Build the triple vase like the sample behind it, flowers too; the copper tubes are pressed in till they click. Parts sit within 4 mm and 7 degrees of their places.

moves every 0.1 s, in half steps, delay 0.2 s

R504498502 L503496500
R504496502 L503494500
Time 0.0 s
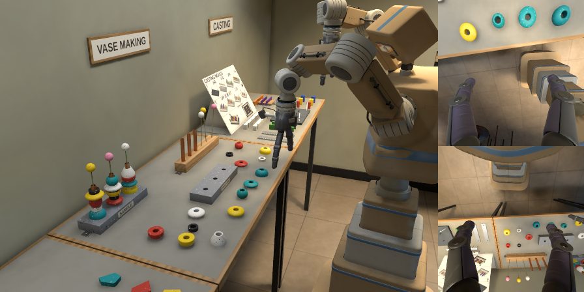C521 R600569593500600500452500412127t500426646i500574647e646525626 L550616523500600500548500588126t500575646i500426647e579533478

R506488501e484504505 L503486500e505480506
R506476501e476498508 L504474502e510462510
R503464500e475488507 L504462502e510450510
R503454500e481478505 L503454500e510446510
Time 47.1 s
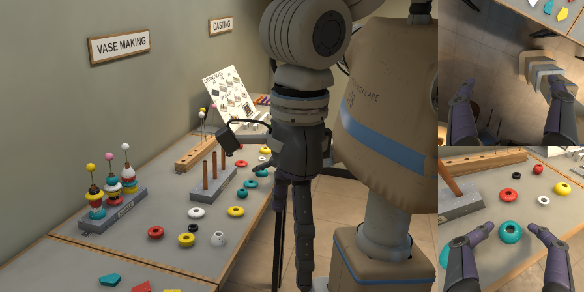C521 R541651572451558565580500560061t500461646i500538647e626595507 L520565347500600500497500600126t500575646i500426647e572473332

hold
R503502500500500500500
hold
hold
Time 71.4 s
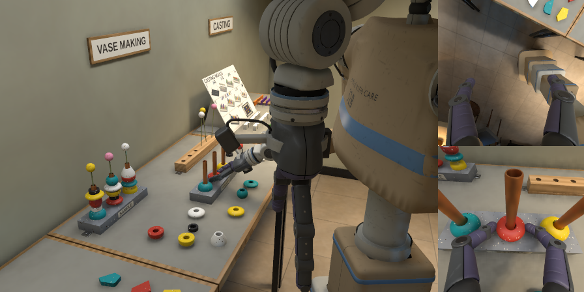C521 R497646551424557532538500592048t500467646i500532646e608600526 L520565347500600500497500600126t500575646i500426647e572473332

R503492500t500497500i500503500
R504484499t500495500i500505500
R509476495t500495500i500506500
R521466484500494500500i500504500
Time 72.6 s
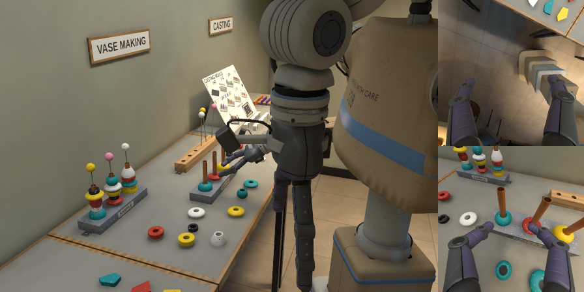C521 R503632532418557506506499600061t500461646i500538646e618593538 L520565347500600500497500600126t500575646i500426647e572473332

R483494442498460501500
R480498445500460500500
R478500446499462498500
R477502447499462498500
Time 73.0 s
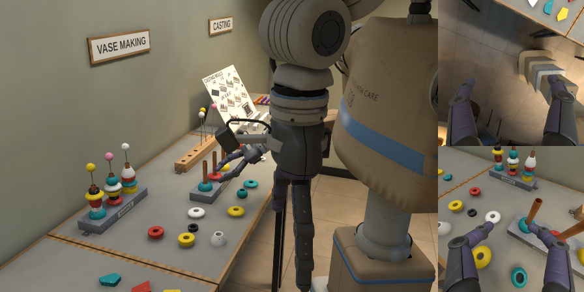C521 R499631518420557481476499597061t500461646i500538646e611591548 L520565347500600500497500600126t500575646i500426647e572473332

R475504448500462500500
R473506445500460500500
R471508444499462498500
R467512442499462498500
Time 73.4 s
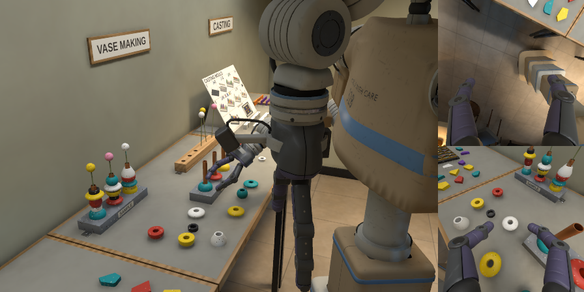C521 R495632507427557463454499589061t500461646i500538646e597590553 L520565347500600500497500600126t500575646i500426647e572473332

R463518440500462500500
R459526438500464500500
R459532438500466500500
R470534452500478500500
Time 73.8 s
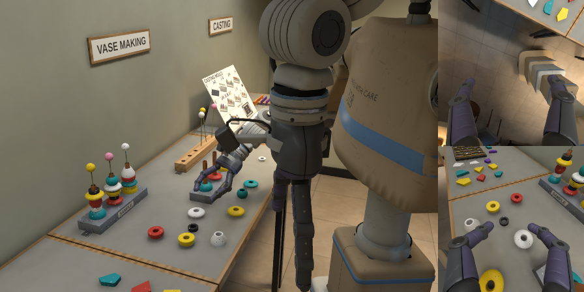C521 R487636495440557444432499573061t500461646i500538646e579591550 L520565347500600500497500600126t500575646i500426647e572473332

R481532469500490500500
R492524483
R498518494
R500514500
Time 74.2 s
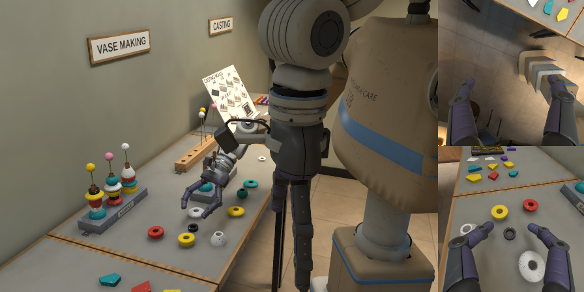C521 R481643486448557436423500563061t500461646i500538646e570592544 L520565347500600500497500600126t500575646i500426647e572473332

R501510502
R501502502500500500500
hold
hold
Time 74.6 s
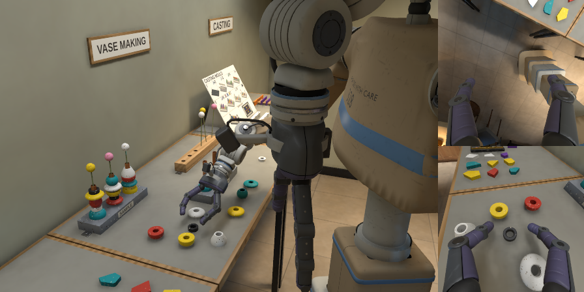C521 R481646485448557437422500563061t500461646i500538646e569592543 L520565347500600500497500600126t500575646i500426647e572473332

R504518499
R507538499
R506538501
R504528502
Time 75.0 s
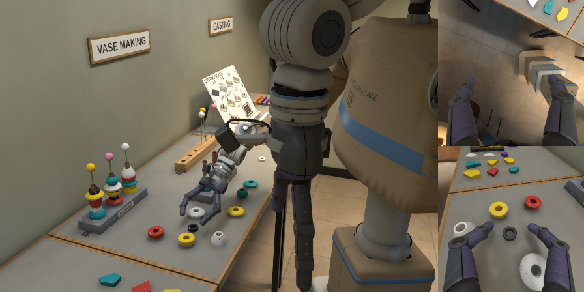C521 R481649485448557437422500563061t500461646i500538646e569593542 L520565347500600500497500600126t500575646i500426647e572473332

R503514500
hold
hold
Rt500506500i500494500
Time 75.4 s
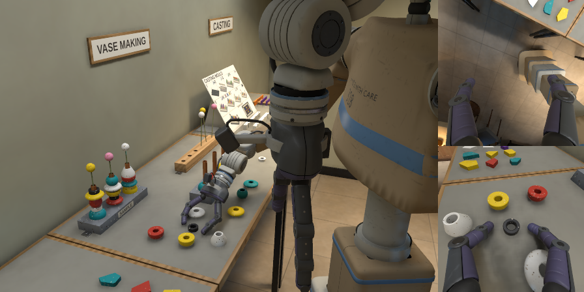C521 R481654485448557436423500563061t500461646i500538646e568593540 L520565347500600500497500600126t500575646i500426647e572473332

Rt500512500i500488500
Rt500512500
Rt500512500i500488500
Rt500512500i500488500
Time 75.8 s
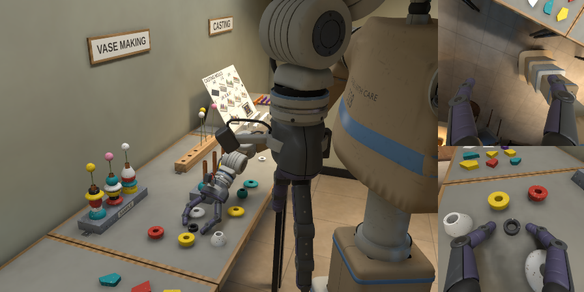C521 R482654485448557436422500563045t500469646i500530646e568593540 L520565347500600500497500600126t500575646i500426647e572473332

Rt500507500i500495500
Rt500505499i500494499
Rt500507497i500490497
Rt500508497i500489496
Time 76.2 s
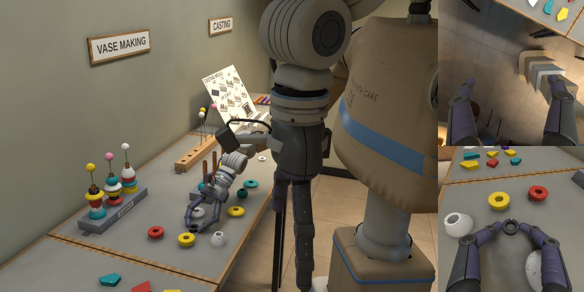C521 R482654485448557436422500563028t500477646i500521646e568593540 L520565347500600500497500600126t500575646i500426647e572473332

Rt500509498i500489497
Rt500508498
Ri500490497
R501494502
R503472508500502500500
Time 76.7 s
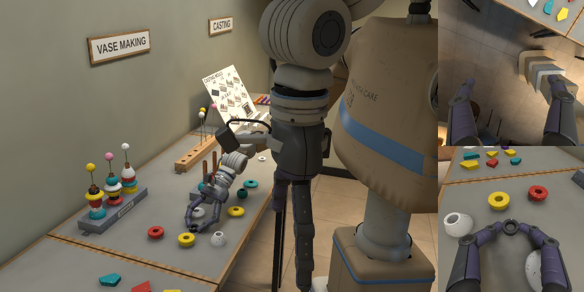C521 R482654485448557436422500563026t500478646i500520646e568593540 L520565347500600500497500600126t500575646i500426647e572473332

R505446516500506500500t500507498i500492498
R512426531500518500500t500504499i500495499
R518418542500530500500t500503499i500497499
R520422548498536501500t500504499i500495499
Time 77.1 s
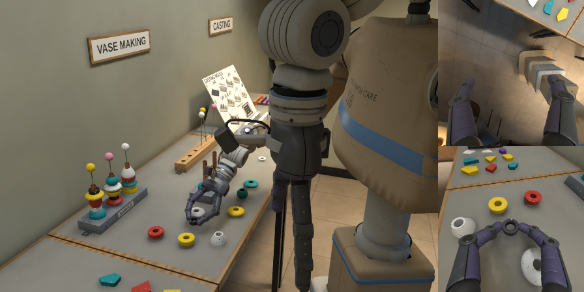C521 R483643490443558441428500570027t500478646i500521646e574593545 L520565347500600500497500600126t500575646i500426647e572473332

R518430549498538501500t500505499i500493498e560496525
R515444552500538500500t500506498i500492497
R515450552500540500500i500490497
R515454552501540502500t500507498i500489497
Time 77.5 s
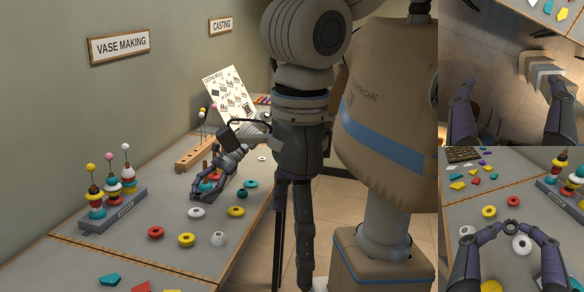C521 R486631499431558456447500585027t500478646i500521646e587592550 L520565347500600500497500600126t500575646i500426647e572473332

R515458549501538502500i500489497
R515462552500540500500
R515464555498538501500t500508498
R516466556498540501500
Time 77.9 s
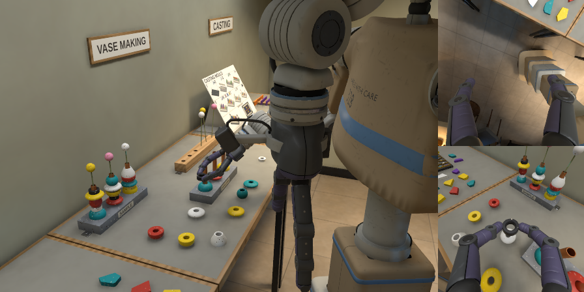C521 R488623511422558477472500596026t500478646i500520646e596593549 L520565347500600500497500600126t500575646i500426647e572473332

R514470557501538502500
R514472560503540500500
R515472562501540502500
R516476569500540500500e516520452
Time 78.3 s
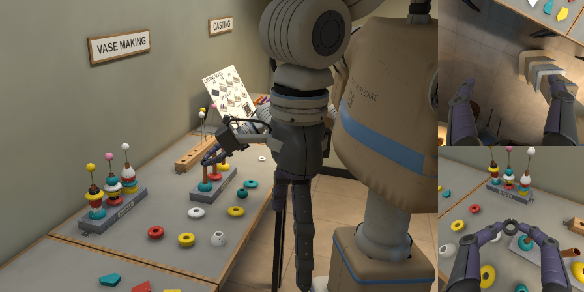C521 R492616525418558503504500600026t500478646i500521646e603595544 L520565347500600500497500600126t500575646i500426647e572473332

R517480573500538500500e506518452
R518490582502538499500e502518453
R519500586502536499500
R516512576503526500500
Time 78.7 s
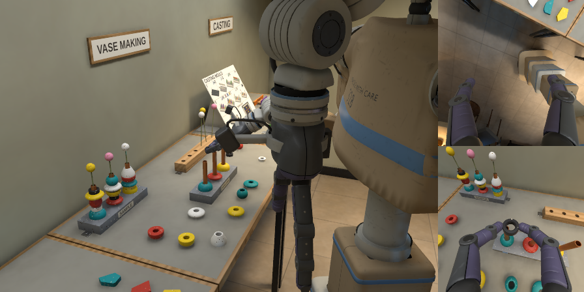C521 R495613538421558521527501596026t500478646i500521646e605598535 L520565347500600500497500600126t500575646i500426647e572473332

R512520554501514502500
R507522532t500506498i500491497
R505520516t500504499i500495499
R502514506t500503499i500496499
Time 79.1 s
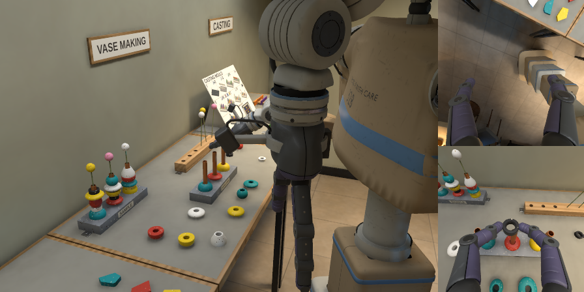C521 R497617550424558531538501592026t500478646i500521646e608598535 L520565347500600500497500600126t500575646i500426647e572473332

R501508502
R500502500
hold
R503498500
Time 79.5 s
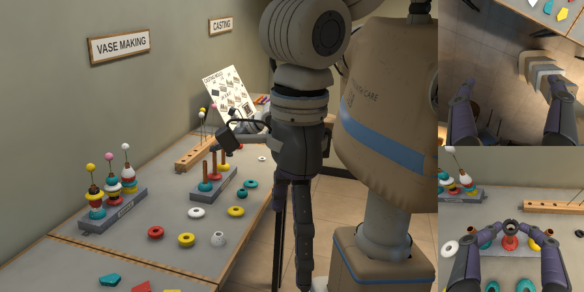C521 R497619551424558531538500592027t500478646i500521647e608598535 L520565347500600500497500600126t500575646i500426647e572473332

hold
R503498500
R503502500503500500500
R503508500
R503514500
R503520500
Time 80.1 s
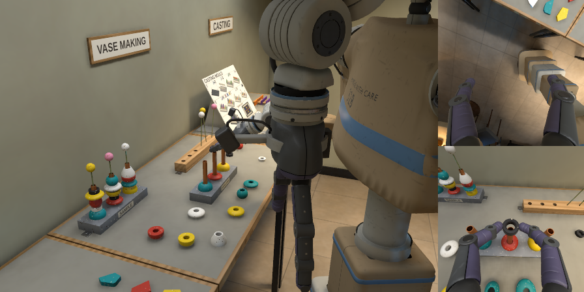C521 R498620551424557532538499592027t500478646i500521647e608598534 L520565347500600500497500600126t500575646i500426647e572473332

R503530500
R501542502
R501554502e501502494
R503564500e501502494
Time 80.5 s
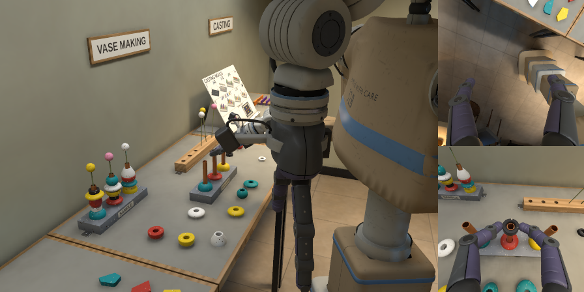C521 R498625551424557532538499592027t500478646i500521647e609598533 L520565347500600500497500600126t500575646i500426647e572473332

R503562500e498502491
R502550499e495504491
R502534499
R503520500
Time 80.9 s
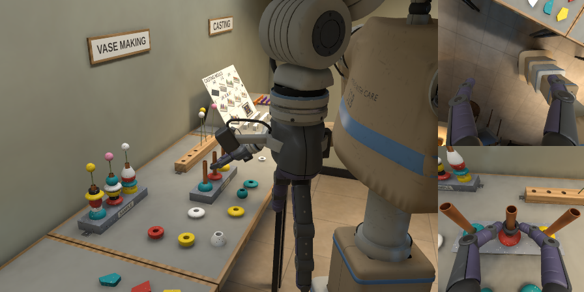C521 R497638551424557532538499592027t500478646i500521647e609599531 L520565347500600500497500600126t500575646i500426647e572473332

hold
hold
hold
R501500502t500502499i500497499
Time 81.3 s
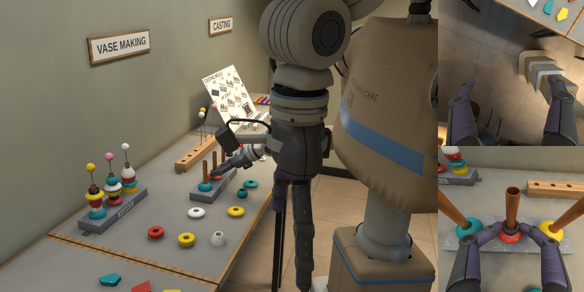C521 R498642551424557532538499592027t500478646i500521647e609599531 L520565347500600500497500600126t500575646i500426647e572473332

Rt500499500i500499500
R502496499t500498500i500502500
R502492499t500496500i500505500
R504484499t500494500i500507500
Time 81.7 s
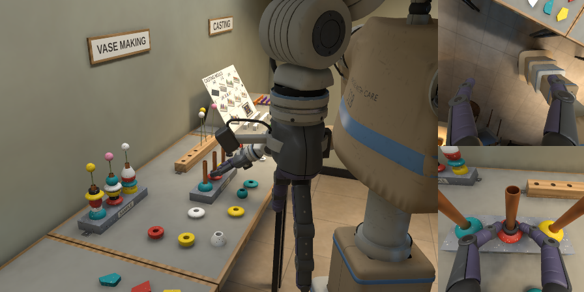C521 R498642551424557532538499592029t500476646i500522647e609599531 L520565347500600500497500600126t500575646i500426647e572473332

R510476500t500495500
R527466499500504500500
R545458503500510500500
R567454521500518500500
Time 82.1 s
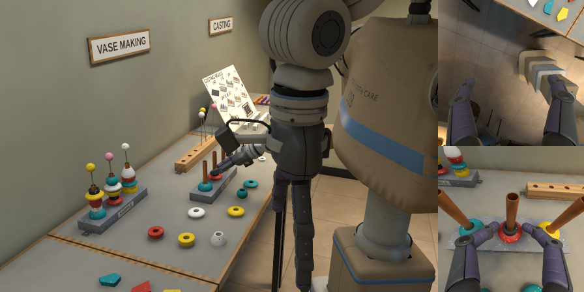C521 R501637551425557533540499592042t500470646i500528647e611598530 L520565347500600500497500600126t500575646i500426647e572473332

R580454541500526500500t500501500
R584464562501534502500
R579476575501538502500e529492475
R570488580500540500500e515496481
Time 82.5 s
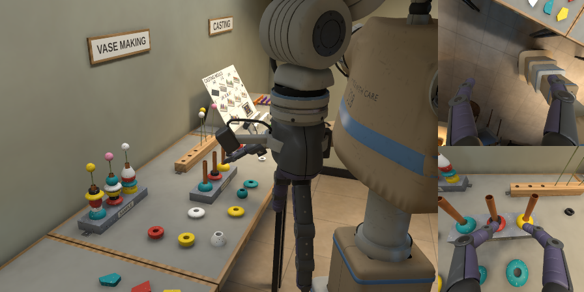C521 R515629558431557545554500584041t500471646i500529647e622596526 L520565347500600500497500600126t500575646i500426647e572473332

R565494584500540500500e502502483
R563502588500542500500e493506485
R559510589500540500500
R557518593500540500500
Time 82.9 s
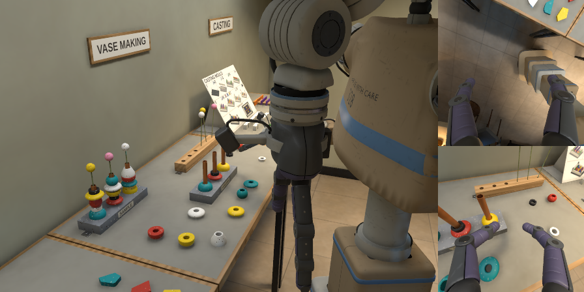C521 R529628575446557562575500566041t500471646i500529647e624595523 L520565347500600500497500600126t500575646i500426647e572473332

R555526594500538500500
R550536590500534500500
R544546582502528499500
R531548562500520500500
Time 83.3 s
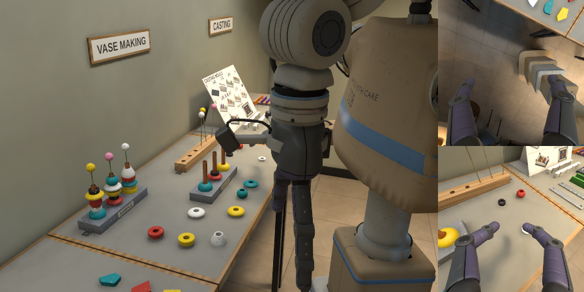C521 R542635597466557574591500542041t500471646i500529647e621596525 L520565347500600500497500600126t500575646i500426647e572473332

R518544536
R508532517e495500509
R504522505e495500506
R503516500e494502502
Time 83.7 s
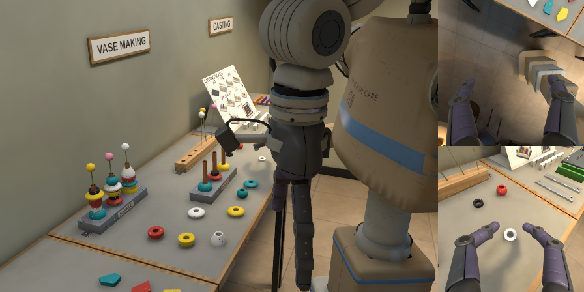C521 R545643604471557576593500536041t500471646i500529647e618597527 L520565347500600500497500600126t500575646i500426647e572473332

R502510499e494502499
Re497502500
hold
hold
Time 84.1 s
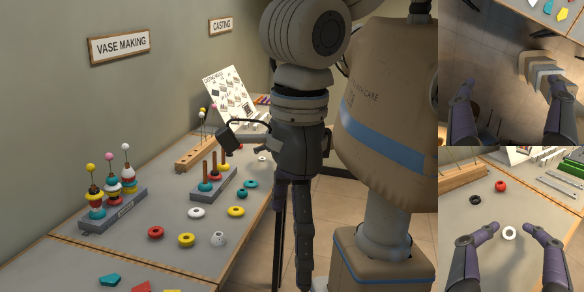C521 R545646604470558576593500536041t500471646i500529647e618597527 L520565347500600500497500600126t500575646i500426647e572473332

hold
R500518500
R497538500
R497542500
R499530498
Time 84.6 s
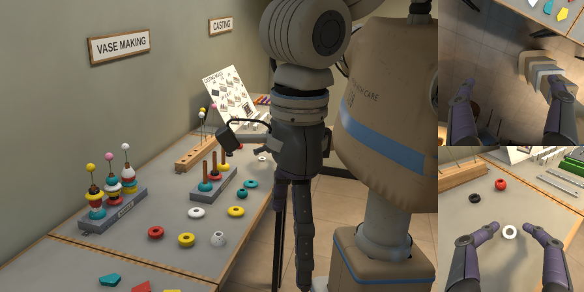C521 R545650604471558576593500536041t500471646i500529647e616598526 L520565347500600500497500600126t500575646i500426647e572473332

R502516499
R502504499
hold
hold
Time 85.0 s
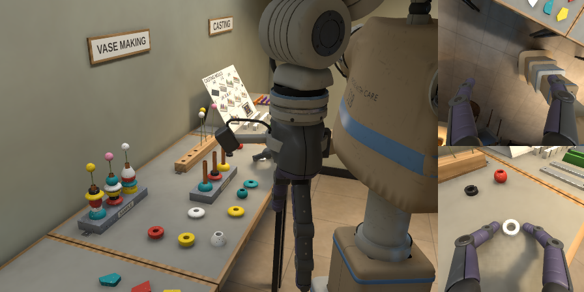C521 R545654604470557576593500536041t500471646i500529647e615598526 L520565347500600500497500600126t500575646i500426647e572473332

Rt500506500i500494500
Rt500502500i500498500
Rt500505498i500492498
Rt500509497i500487496
hold
Ri500492498
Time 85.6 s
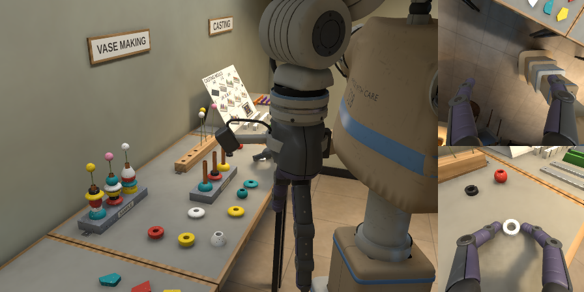C521 R545654604470557576593500536033t500475645i500524646e615598526 L520565347500600500497500600126t500575646i500426647e572473332

Rt500504500i500496500
Rt500502500i500499500
R502494499t500501500
R496474495
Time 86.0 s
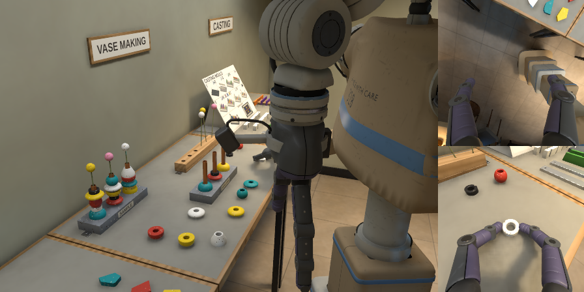C521 R545654604470558576593500536027t500478645i500521646e615598526 L520565347500600500497500600126t500575646i500426647e572473332

R489448486502498499500t500502500i500496499e508496504
R473430465502490499500
R460424445500478500500t500503499
R450428432500470500500t500504499i500495499
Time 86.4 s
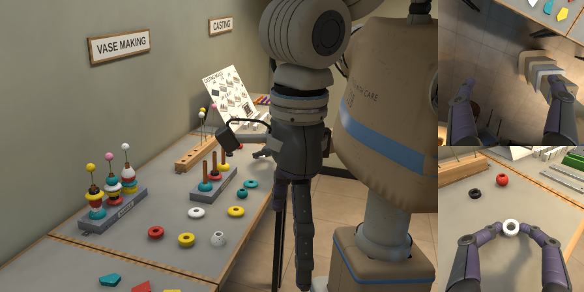C521 R542645600469557576592499539028t500478646i500522646e617598526 L520565347500600500497500600126t500575646i500426647e572473332

R448434427501468502500t500505499i500493499
R445440423501464502500t500505499i500492498e513492507
R445444423500462500500t500506498i500491497
R445450426500462500500i500490497
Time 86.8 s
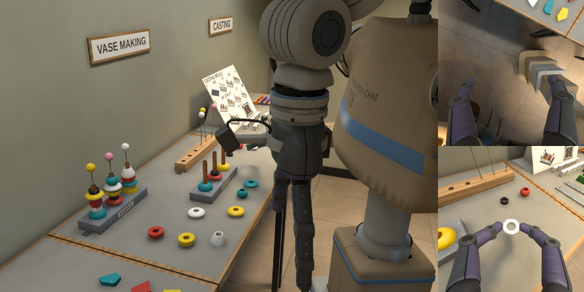C521 R532633587454557568583500556027t500478646i500521646e620596525 L520565347500600500497500600126t500575646i500426647e572473332

R445452426498460501500
R445456426498460501500t500507498i500489497
R444458425500460500500
R440460420500460500500e481490553
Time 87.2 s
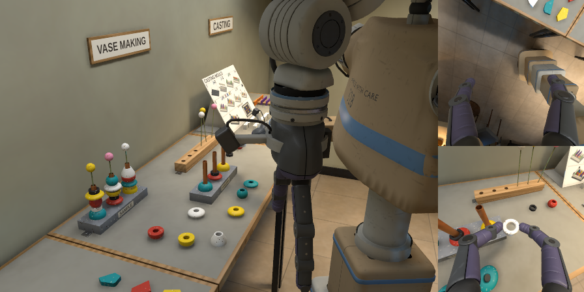C521 R519623571438558553564499576026t500478645i500521646e621595530 L520565347500600500497500600126t500575646i500426647e572473332

R438462417498460501500
R438466414498462501500
R437472412498464501500
R437484412498468501500
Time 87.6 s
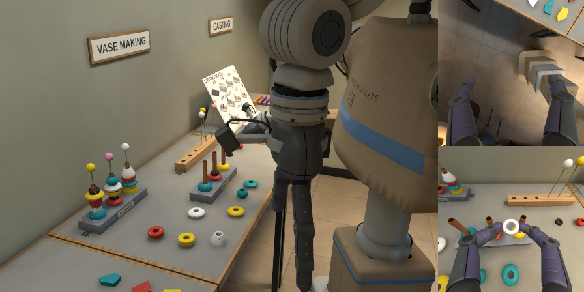C521 R505615552425558532538499592026t500478646i500521646e615593540 L520565347500600500497500600126t500575646i500426647e572473332

R439496418500474500500
R452510436500484500500
R469520453498492501500i500492498e465518474
R485522474t500505499i500493498
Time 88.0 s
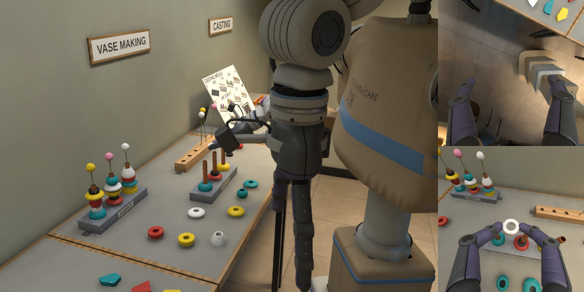C521 R493613537420558519522499598026t500478646i500521646e603597540 L520565347500600500497500600126t500575646i500426647e572473332

R494520489t500503499i500496499
R500514497
R503510500t500503499
hold
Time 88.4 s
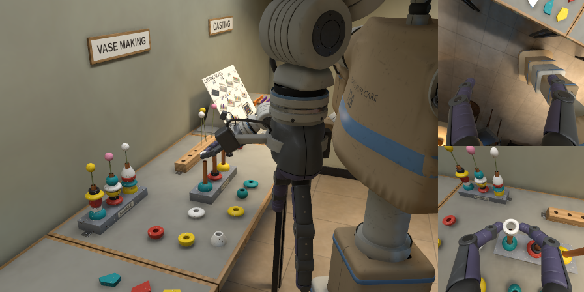C521 R489618532420557517520500598027t500478646i500521646e601598537 L520565347500600500497500600126t500575646i500426647e572473332

hold
hold
R501504502
R502510503
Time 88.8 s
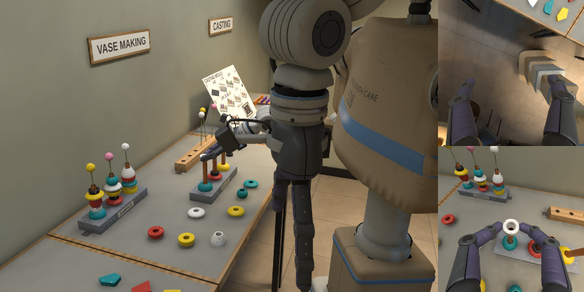C521 R489619532420557517520500598027t500478646i500521646e601598537 L520565347500600500497500600126t500575646i500426647e572473332

R502514503
R503520500
R502538499
R502556499
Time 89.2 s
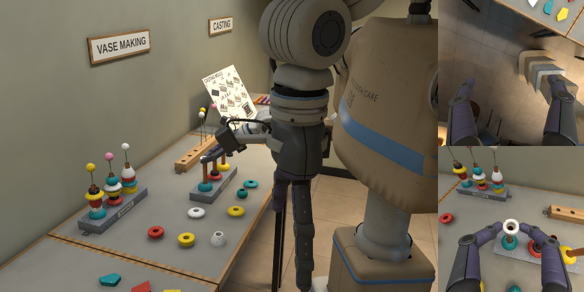C521 R489622532420557517520500598027t500478646i500521646e602598536 L520565347500600500497500600126t500575646i500426647e572473332

R503570500
R504572502
R503556500
R503532500
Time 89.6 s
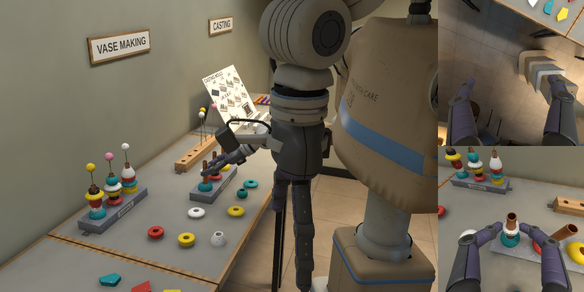C521 R490638532420557517520500598027t500478646i500521646e603599533 L520565347500600500497500600126t500575646i500426647e572473332

R503514500
hold
hold
hold
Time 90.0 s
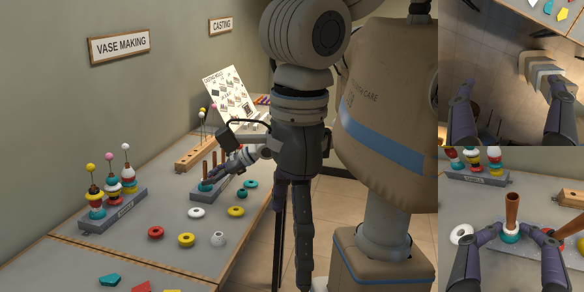C521 R490641532420557517520500598027t500478646i500521646e603600532 L520565347500600500497500600126t500575646i500426647e572473332

R501500502t500502500i500498500
Rt500499500i500499500
R500496500t500498500i500502500
R502492499t500496500i500504500e498498507
R503484500t500490500i500511500
R508476501t500484500i500517500
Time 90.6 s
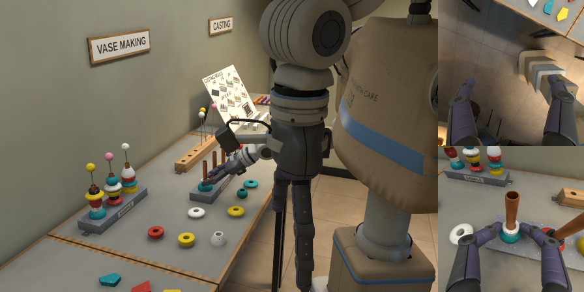C521 R489641532420557517520500598031t500476646i500523646e603599533 L520565347500600500497500600126t500575646i500426647e572473332

R519466498500502500500
R536460497500506500500
R559454505501512502500
R581456516501518502500
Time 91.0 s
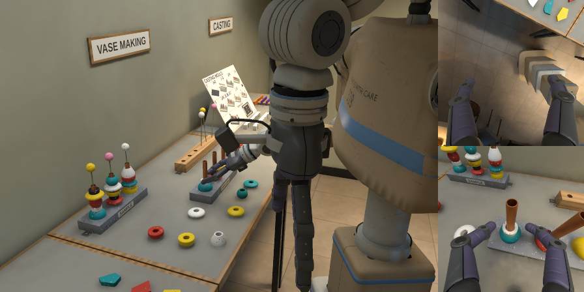C521 R492636532420557517521500598060t500461646i500537647e606599533 L520565347500600500497500600126t500575646i500426647e572473332

R590474531500524500500
R593494544500526500500
R589516552500528500500e565474482
R584532556502526499500
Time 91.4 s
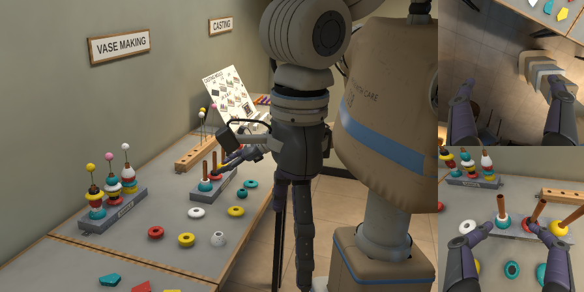C521 R508629536423557527534500594064t500460646i500540646e621595527 L520565347500600500497500600126t500575646i500426647e572473332

R572544550502522499500
R560552545500518500500
R543548532500514500500
R526538518
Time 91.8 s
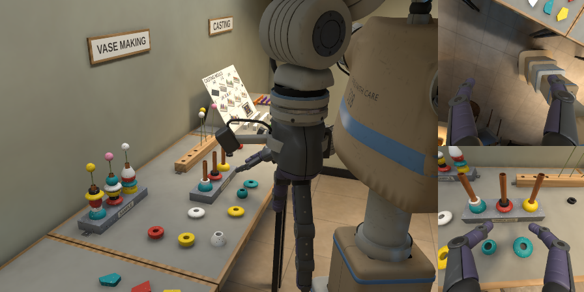C521 R525636547429558540549500587064t500460646i500540646e631590527 L520565347500600500497500600126t500575646i500426647e572473332

R515528506
R507518502
R503512500
R501508502
